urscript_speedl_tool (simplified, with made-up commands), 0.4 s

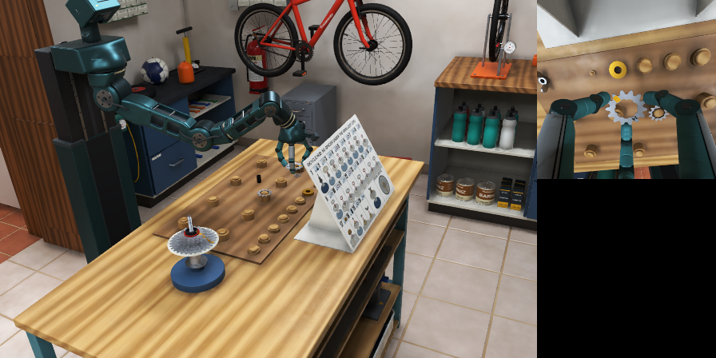R 39 726 1554, 0 100 0, -92 0 -39, 56, tips 0 -36 153, 32 18 152, -31 18 152. Base. Camera 849, -3 45 89, 100 7 0

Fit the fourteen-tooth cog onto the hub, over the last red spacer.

speedl(in_tool([0.173, 0.149, -0.058, -0.01, -0.01, 0.13]), a=5)
rq_move(184)
set_thumb([0.000, 0.000, 0.000])
set_index([0.000, 0.000, 0.000])
set_middle([0.000, 0.000, 0.000])
set_base([0.000, 0.000, 0.000])
